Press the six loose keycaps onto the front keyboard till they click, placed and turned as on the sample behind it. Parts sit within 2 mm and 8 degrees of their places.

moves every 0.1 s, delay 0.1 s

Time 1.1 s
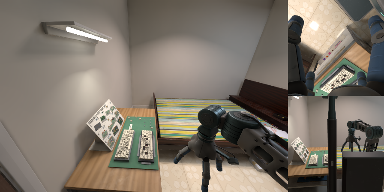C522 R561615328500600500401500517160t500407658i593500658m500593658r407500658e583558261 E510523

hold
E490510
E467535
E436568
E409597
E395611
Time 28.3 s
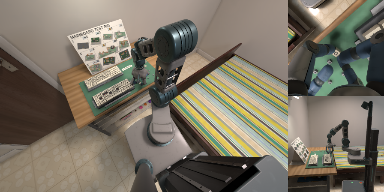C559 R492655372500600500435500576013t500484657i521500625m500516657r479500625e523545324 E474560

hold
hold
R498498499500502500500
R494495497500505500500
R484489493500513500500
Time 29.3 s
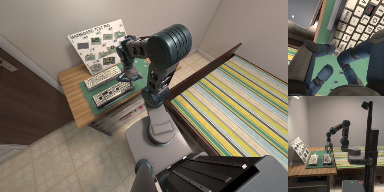C559 R474646363500600500488500599013t500484657i521500625m500516657r479500625e517545317 E474560

R448500476500547500500
R448500476500547500500
R452502478500544501500
R458503481500538501500
R470506486500528501500
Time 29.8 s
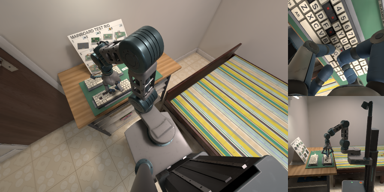C559 R447646351500600500565500576013t500484657i521500625m500516657r479500625e498545314 E474560

R481508491500518500500
R491506495500509500500
R497503499
R500501500
R500500500500500501500
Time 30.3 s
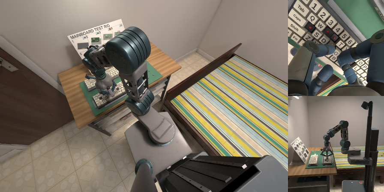C559 R439649347500600500581500558013t500484657i521500625m500516657r479500625e489545313 E474560

R500500500
hold
hold
Rt500496500m500504500
hold
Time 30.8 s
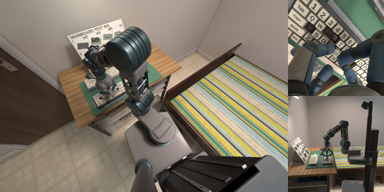C559 R439649347500600500581500558013t500484657i521500625m500516657r479500625e490545313 E474560

hold
hold
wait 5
R502499501501500499500
R503497502502500497500
R506497504503500495500
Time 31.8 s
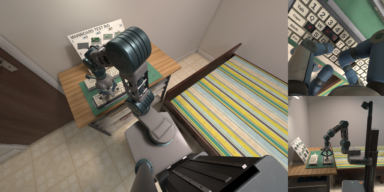C559 R440649347500600500581500558021t500480657i521500625m500520657r479500625e490545313 E474560

R508498506504500494500
R508499505504500494500
R505500503503500496500
R502501502502500498500
R501503501
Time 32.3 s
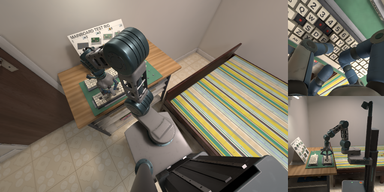C559 R443648350509599506581489558021t500480657i521500625m500520657r479500625e488545312 E474560

R500504500
R500505500
R501506500t500499501
R501507501t500497502
R502509501t500494504
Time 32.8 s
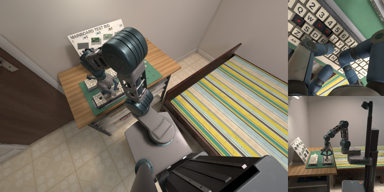C559 R443649350509599507581489558019t500482656i521500625m500520657r479500625e487545313 E474560

R502510501t500491505
Rt500487507
Rt500483508
Rt500480508
Rt500476508
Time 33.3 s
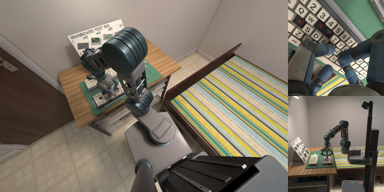C559 R442649350508599507581490558018t500483657i521500625m500520657r479500625e487545313 E474560

Rt500474507
R501507501t500473506
R501503500e500501503
R499497499500500500500t500477504
R500492501499499501500t500483503
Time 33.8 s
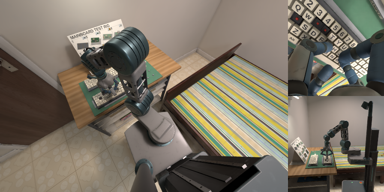C559 R444648350509599506581489558026t500475659i521500625m500520657r479500625e488545313 E474560

R508493510497497503500t500501500
R519496521496494505500t500517496
R531498535496491505500t500519496
R539499545497488504500t500513497
R543500550498486502500t500506498
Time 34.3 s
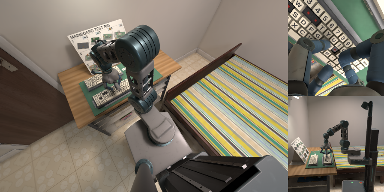C559 R451646358502600502576497565028t500473659i521500625m500520657r479500625e497545316 E474560

R544500551499485501500t500503499
R543500551500485500500
R543500551500486500500
R543501550500486500500
R543501550501486500500
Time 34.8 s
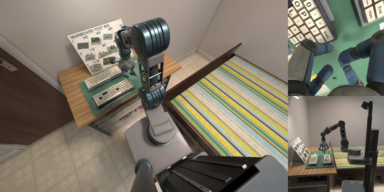C559 R476646388500600499554501584021t500480657i521500625m500520657r479500625e507546335 E474560

R543504551501485500500
R543508550501485500500
R540513547501487500500
R535516540501489499500
R523514527501492499500
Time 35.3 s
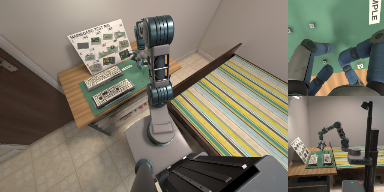C559 R496649412499600499533501594021t500480657i521500625m500520657r479500625e513552350 E474560

R511509515501495500500
R504504506
hold
hold
hold
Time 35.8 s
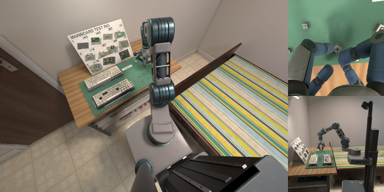C559 R503653420500600500525500597021t500480657i521500625m500520657r479500625e516555357 E474560

hold
hold
R498499499
hold
R499500500
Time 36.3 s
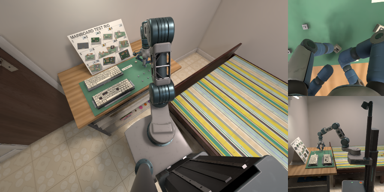C559 R503653420500600500525500597021t500480657i521500625m500520657r479500625e515555357 E474560

hold
hold
R500503500
R499506500
R499508500
R499507500
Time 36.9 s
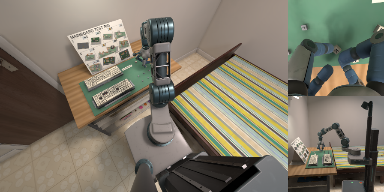C559 R503654420500600500525500597021t500480657i521500625m500520657r479500625e515556358 E474560

R500505500
hold
R500501500
hold
hold
hold
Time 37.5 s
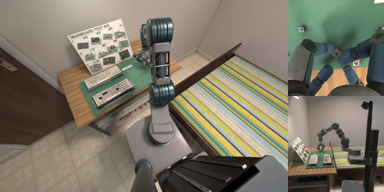C559 R502657420500600500525500597021t500480657i521500625m500520657r479500625e515556359 E474560

Rt500504500m500496500
hold
Rm500496500
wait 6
R499498498500499500500
R495494494500498500500
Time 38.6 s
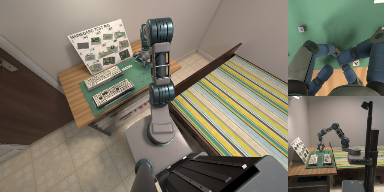C559 R502656420500600500524500597013t500484657i521500625m500516658r479500625e515556358 E474560

R487487484500494500500
R479481474500490500500
R470478462500486500500
R463480454500482500500
R458487449499480500500e494487464
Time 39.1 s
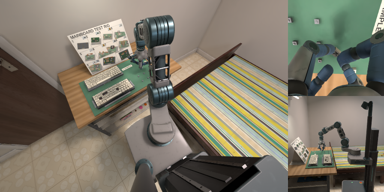C559 R492648407500600501507499600013t500484657i521500625m500516658r479500625e512551348 E474560

R457494448499480500500
R458498448499480500500
R457500447499480500500
R458500446499480500500
R459500448499481500500
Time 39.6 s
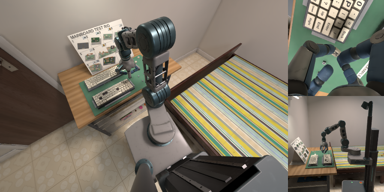C559 R469646379500600500470500595013t500484657i521500625m500516658r479500625e509546330 E474560

R461501452499482500500
R466503458499484500500
R475506469500488500500
R484508480500492500500
R492506490
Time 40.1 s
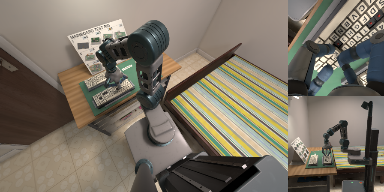C559 R452648357500600501445500583013t500484657i521500625m500516658r479500625e503545322 E474560

R497504497499499501500
hold
hold
hold
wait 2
R501500500
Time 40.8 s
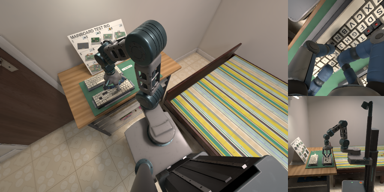C559 R451649355500600500443500582013t500484657i521500625m500516658r479500625e502545322 E474560

hold
hold
hold
Rt500496500m500504500
hold
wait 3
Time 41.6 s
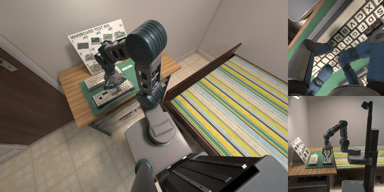C559 R451649355500600500443500582021t500480657i521500625m500520658r479500625e502545322 E474560

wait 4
R500498501501499500500
R498497503503499501500
R496497506505500503500
R495498507506500505500
R495498507506500504500
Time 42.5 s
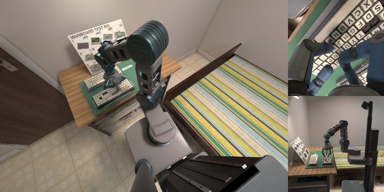C559 R450648357497600505443494582021t500480657i521500625m500520658r479500625e503545321 E474560

R496499505504500503500
R498502503
R500504501
R500504500
R500504500
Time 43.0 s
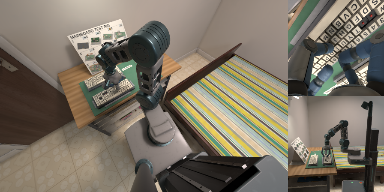C559 R448649359493599509443488581020t500481657i521500625m500520658r479500625e504545320 E474560

R500506500
R499508501t500497502
R499509501t500495503
R499510501t500492505
Rt500489506
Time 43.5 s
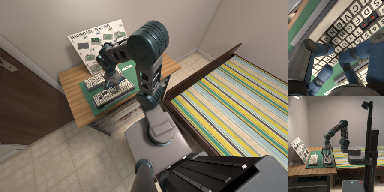C559 R448650359493599509443489581018t500483656i521500625m500520658r479500625e502545321 E474560

Rt500485507
Rt500482508
Rt500480508
Rt500479507
Rt500478506
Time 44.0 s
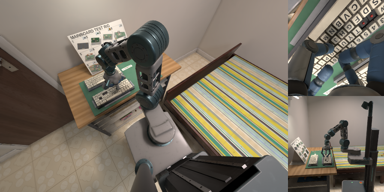C559 R448649360493599509443489581020t500481658i521500625m500520658r479500625e503545321 E474560

R500508500t500478505
R500503499
R501497499499500499500t500481504
R503492501498501498500t500487503
R507492514496503497500t500503499
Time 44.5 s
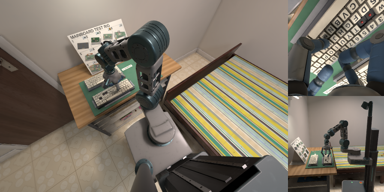C559 R448647360495600508443490582037t500464662i521500625m500520658r479500625e503545321 E474560

R513495529495505497500t500515496
R520499545495507497500t500516496
R525500556496509498500
R528501562498511499500
R529501563499511500500t500502499
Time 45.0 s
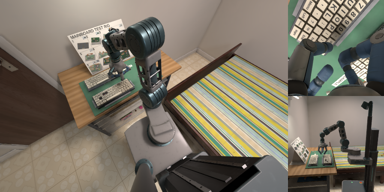C559 R458646380500600500453500588023t500479658i521500625m500520658r479500625e501546331 E474560

R528500563500511500500
R528500563501511500500
R528504563501511500500
R528508562501511500500
R526513558501510500500
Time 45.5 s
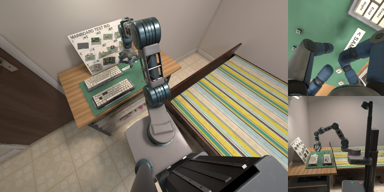C559 R473647414500600499473501596021t500480657i521500625m500520658r479500625e501554352 E474560

R523517551501508500500
R516515535501506500500
R508510519
R501503506502501500500
hold
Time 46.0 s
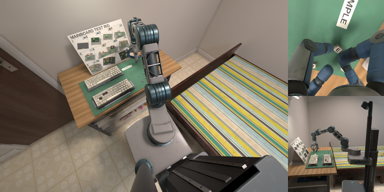C559 R482653434500600499483501599021t500480657i521500625m500520658r479500625e503567369 E474560

R499500500
hold
hold
R498503500
R497506500500499500500
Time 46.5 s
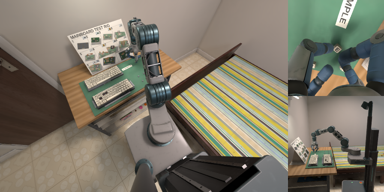C559 R482653434500600500483500599021t500480657i521500625m500520658r479500625e503567368 E474560

R497507500
R499507500
R500505499
R500503500
hold
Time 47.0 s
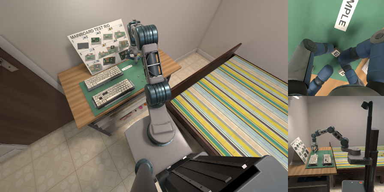C559 R481657434500600500483500598021t500480657i521500625m500520658r479500625e502568369 E474560

hold
hold
Rt500504500m500496500
hold
Rm500496500
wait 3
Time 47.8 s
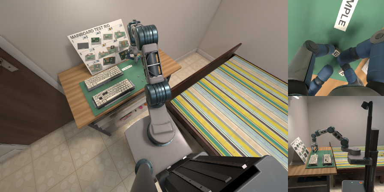C559 R481657434500600500483500598013t500484657i521500625m500516658r479500625e502568369 E474560

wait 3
R499498498
R496495494500502500500
R490488484500505500500
R484482474500509500500
R478479462500514499500
R472480453499517499500
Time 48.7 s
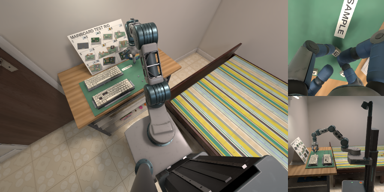C559 R477652428499600500490500599013t500484657i521500625m500516658r479500625e501563364 E474560

R468486447499519500500e492478464
R468492446500520500500
R468496445499520500500
R466499445499520500500
R467500445499520500500
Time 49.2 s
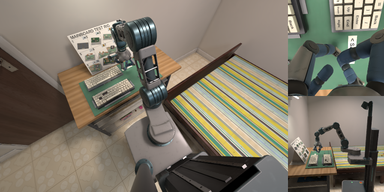C559 R461646400500600501525499597013t500484657i521500625m500516658r479500625e496551344 E474560

R468500445499520500500
R467500445499520500500
R467500445499520500500
R468500446500520500500
R468500447500519500500
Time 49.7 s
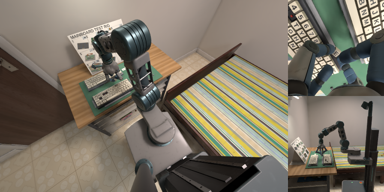C559 R442646368500600500561500579013t500484657i521500625m500516658r479500625e488546323 E474560

R470502451499518500500
R475504458499516500500
R483506470500511500500
R489506481500507501500
R495505491
